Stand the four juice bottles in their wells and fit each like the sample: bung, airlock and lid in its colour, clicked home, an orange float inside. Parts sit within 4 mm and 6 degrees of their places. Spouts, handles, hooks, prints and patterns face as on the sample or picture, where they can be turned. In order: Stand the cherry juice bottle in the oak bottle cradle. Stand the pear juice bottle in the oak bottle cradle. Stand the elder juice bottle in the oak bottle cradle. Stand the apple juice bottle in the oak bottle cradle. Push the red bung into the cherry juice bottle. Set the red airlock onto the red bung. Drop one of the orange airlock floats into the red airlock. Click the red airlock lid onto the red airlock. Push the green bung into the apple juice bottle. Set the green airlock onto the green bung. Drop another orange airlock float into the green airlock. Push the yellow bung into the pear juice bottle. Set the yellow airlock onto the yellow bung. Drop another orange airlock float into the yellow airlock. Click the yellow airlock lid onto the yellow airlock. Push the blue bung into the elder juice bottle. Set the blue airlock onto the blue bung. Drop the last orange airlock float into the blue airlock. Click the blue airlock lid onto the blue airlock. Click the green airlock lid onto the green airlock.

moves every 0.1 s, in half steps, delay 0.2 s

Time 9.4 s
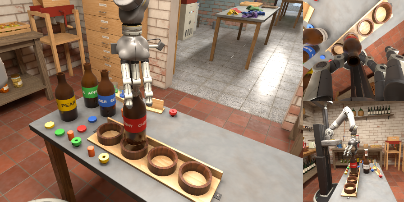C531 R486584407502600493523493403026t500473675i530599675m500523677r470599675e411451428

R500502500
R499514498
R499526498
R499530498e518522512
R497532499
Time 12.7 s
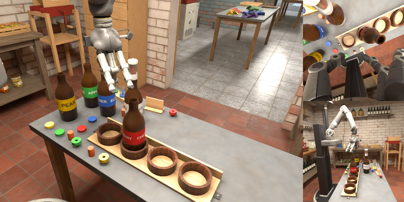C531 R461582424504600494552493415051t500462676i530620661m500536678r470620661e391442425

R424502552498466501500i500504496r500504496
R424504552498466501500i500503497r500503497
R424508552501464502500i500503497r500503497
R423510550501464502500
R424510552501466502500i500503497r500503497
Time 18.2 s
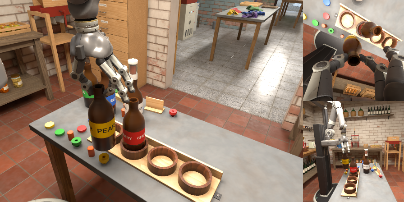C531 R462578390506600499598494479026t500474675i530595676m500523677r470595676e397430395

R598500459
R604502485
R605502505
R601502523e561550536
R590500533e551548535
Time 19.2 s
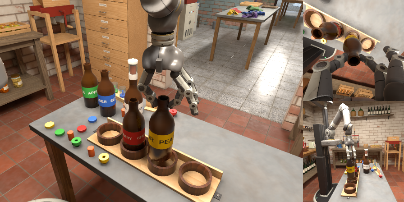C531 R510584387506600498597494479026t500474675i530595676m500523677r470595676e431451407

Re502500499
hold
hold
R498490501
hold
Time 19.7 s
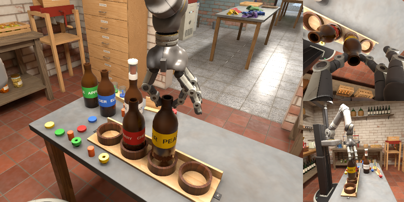C531 R512584388507600498597493478026t500474675i530595676m500523677r470595676e433453408

R499492498
R497500499
R497512499
R498524501
R498528501
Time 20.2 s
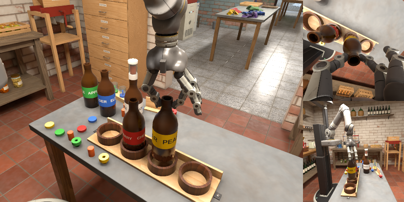C531 R512585389507600498597493478026t500474675i530595676m500523677r470595676e433453408

R498530501
R497526499
R497520499
R497512499
R497506499
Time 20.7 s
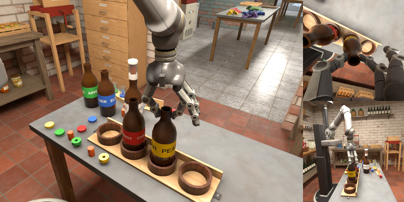C531 R512595389507600498597493478026t500474675i530595676m500523677r470595676e438458409

R498504501
hold
hold
hold
R497504499t500516495m500474490
R498502501t500499500m500499500
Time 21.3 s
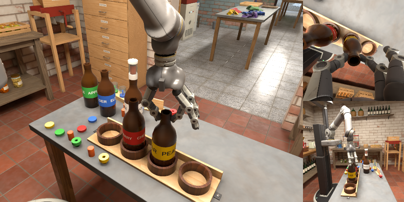C531 R512598389507600498597493478026t500475675i530595676m500524677r470595676e439460409

R497500502t500498500m500501500
Rt500497500m500502500
Rt500497500m500502500
R498498501t500492500i500508496m500507499r500508496
R500486500t500491501i500516492m500510500r500516492
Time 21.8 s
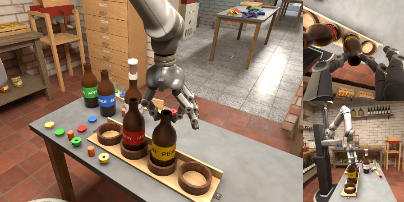C531 R512598389507600498597493478031t500472675i530595676m500527678r470595676e439460409

R500470500t500492501i500522488m500509500r500522488
R498458501i500519488m500504501r500519488
R496454505i500513490m500501500r500513490
R483454521500496500500t500498500
R469454540498492501500i500505496r500505496
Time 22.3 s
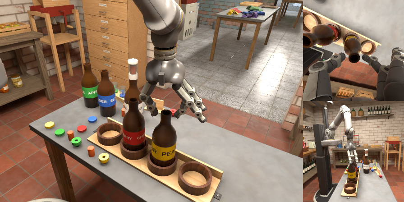C531 R512592389507600498597493478050t500463676i530617664m500537678r470617664e436456408

R456456559498488501500i500505496r500505496
R449460574501482502500
R445464579501478502500
R446466581499476503500
R446468583498476501500i500502498r500502498
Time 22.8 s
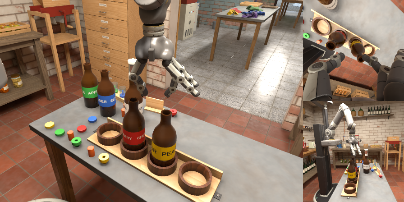C531 R503580402507600499599493488052t500461676i530623658m500537678r470623658e423447410

R447472585498476501500
R449474585501476502500
R449474585501476502500
R451476587499476503500i500503497r500503497
R450480590499476503500e464494515
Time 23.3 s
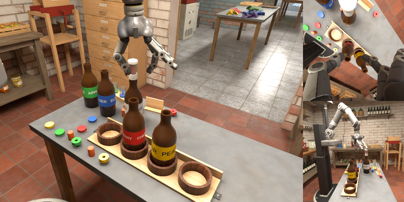C531 R488571425507600501599493511052t500461676i530623659m500537678r470623659e408440412

R450484590501478502500e465496516
R449488588500482500500
R447498585500490500500
R440510582501496502500
R434524574501498502500
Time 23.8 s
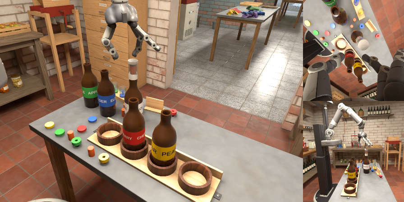C531 R474566449506600502595494532052t500461676i530622659m500537678r470622659e397438416

R431536566
R431550555
R436560544
R451564531
R468560520
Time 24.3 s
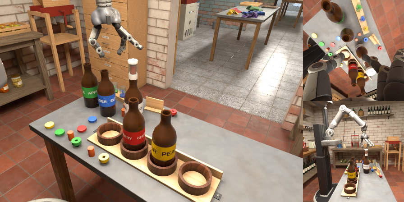C531 R458572468506600502594494533052t500461676i530622659m500537678r470622659e391441424

R482544510
R492526503
R500512500
R502506499
hold
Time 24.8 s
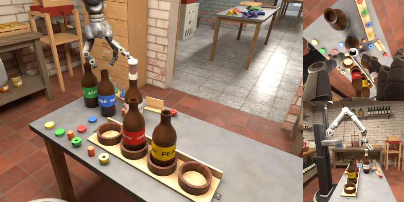C531 R447588474506600502594494533052t500461676i530622659m500537678r470622659e390447432

hold
hold
R500514500
R500532500t500504500i500502498m500496500r500502498
R500544500t500512500m500488500
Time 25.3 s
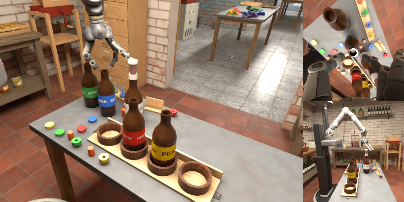C531 R448589474506600502594494533052t500461676i530622659m500537678r470622659e390447432

R502548499
R502538499t500512500i500503497m500488500r500503497
R500524500t500503499i500503497m500495499r500503497
R498512501t500513495i500501499m500478492r500501499
Rt500525489i500497502m500462481r500497502
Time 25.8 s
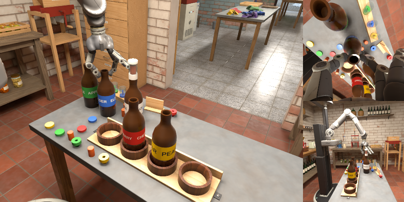C531 R448600474505600502594494533031t500472676i530621660m500526678r470621660e394453437

Rt500531486i500494505m500455475r500494505
Ri500493505r500493505
Rt500531486i500495504m500454475r500495504
R501498502i500496503r500496503
R501486502i500494504r500494504
R497472499i500497502r500497502
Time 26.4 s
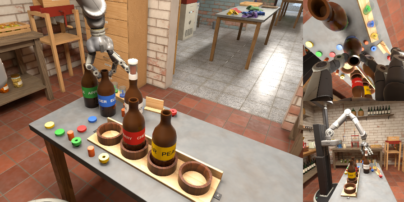C531 R448601474506600502594494533027t500474674i530611668m500524677r470611668e395454438

R488452493
R479438483i500499501r500499501
R466428465
R457416447
R462418427500502500500i500501499r500501499e455442420
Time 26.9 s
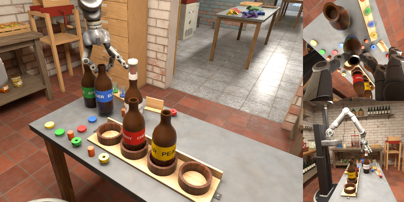C531 R444592472506600502594494533027t500474675i530608671m500524677r470608671e391448433

R473430412e467450416
R491448402e487458414
R511460396497502499500i500497502m500454474r500497502e502466418
R530476395e515478437
R546490401499502498500e524490457
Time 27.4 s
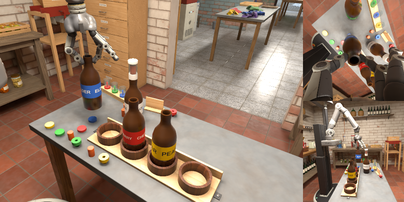C531 R437576452506600503594493533027t500474675i530608670m500524677r470608670e382433410

R562506417e534504489
R569518434i500500499r500500499e543516514
R564526459499502498500e548522528
R551526479i500499500r500499500
R532520493i500495502r500495503
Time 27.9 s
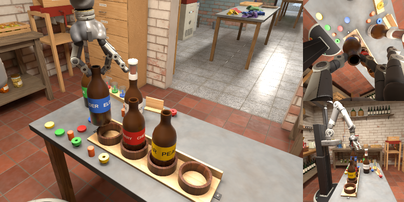C531 R452578427506600502595493531027t500474675i530603673m500524677r470603673e389430403

R514510500i500493503r500493503
R504502502
R501496502i500495502
Rr500497501
hold
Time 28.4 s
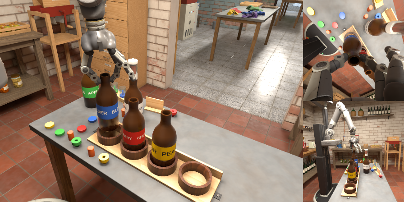C531 R458584426507600502595493531027t500474675i530597675m500524677r470597675e398435409

hold
hold
hold
R499502498
R499514498
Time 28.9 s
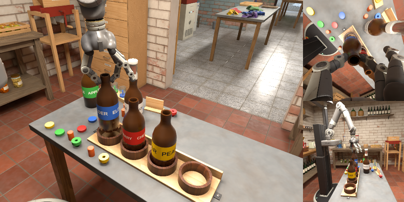C531 R459584425507600502595493531027t500474675i530595676m500524677r470595676e398435409

R499526498
R498530501
R500530500
R499528498
R499522498
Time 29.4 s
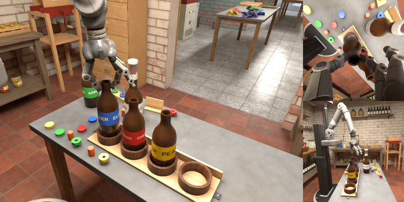C531 R459591426507600502595493531027t500474675i530595676m500524677r470595676e402438413

R499514498
R497508499
R499504498
R498502501
R498502501
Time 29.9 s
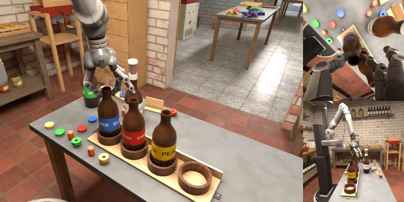C531 R459598425507600502595493531026t500474674i530595676m500524677r470595676e408441415

hold
hold
R498506501t500516495m500474490
R498502501t500499500m500499500
Rt500498500m500501500
Rt500498500m500502500
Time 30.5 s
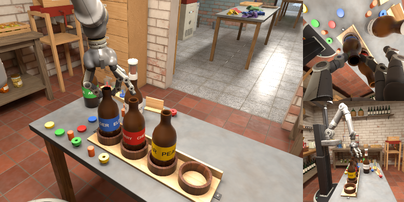C531 R459598425507600502595492531027t500474674i530595676m500524677r470595676e409441415

Rt500497500m500503500
R498498501t500492500i500508496m500508500r500509496
R498486501t500489500i500519490m500510500r500519490
R499472498t500492501i500520489m500508500r500520489
R496456498t500496501i500519488r500517489
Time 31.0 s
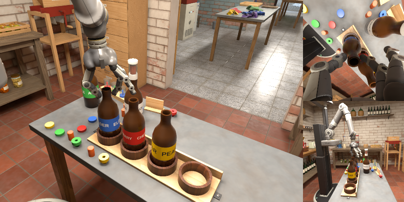C531 R459597426507600502595493531040t500467675i530599674m500531678r470599674e408441415

R490446500i500512490r500512491
R471442503i500508493r500508493
R449446511i500505496r500505495
R433458526498498501500r500504496
R427472545498496501500i500501499r500503497
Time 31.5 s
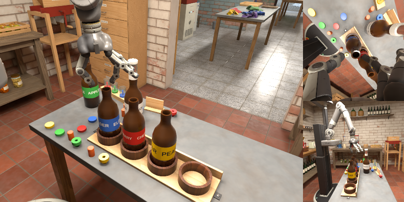C531 R454584426507600503595492531052t500461676i530622659m500537678r470621660e397435409

R434488567498494501500r500503497
R447500582498490501500
R459508593499488503500i500501499r500503497
R466514596501488502500r500506494
R472514597501486502500
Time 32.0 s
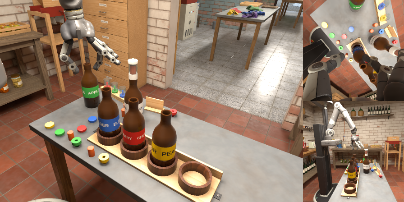C531 R437579443507600502593493537052t500461676i530624657m500537678r470618663e384431406

R477514598501486502500
R478514600501488502500e486532558
R478516600501488502500
R477514598502486499500
R478514592502488499500
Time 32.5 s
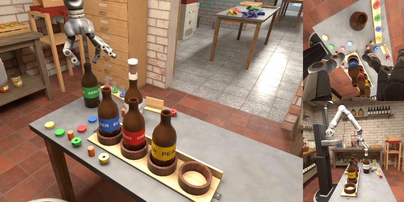C531 R430583470505600502588494547052t500461676i530625657m500537678r470619662e380439422

R479512580503492501500
R481512564503496501500
R485512539
R492512520r500503497
R496508508
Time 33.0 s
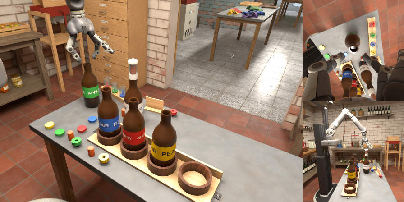C531 R424587492505600503584494554052t500461676i530625657m500537678r470619662e377448435

R499504503500498500500r500506495
hold
hold
hold
R500514500
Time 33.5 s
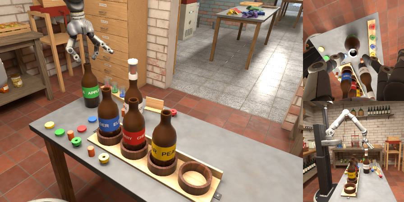C531 R423589494505600503583494555052t500461676i530625657m500537678r470623659e377450437

R500530500t500504500m500496500
R503542501t500512500m500489500
R500548500t500512500m500489500
R500538500t500512500m500489500
R500524500t500503499i500499501m500495499
